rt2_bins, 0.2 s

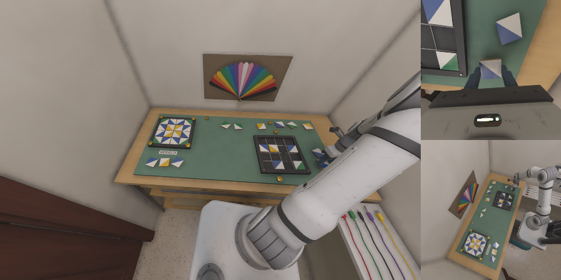R 428 -338 64, 0 -1 -100, 33 -95 1, 47. Base. Camera -2 162 672, 61 10 -78, 16 -99 0

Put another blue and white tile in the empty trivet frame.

0 136 154 134 128 128 117 169 128 128 128
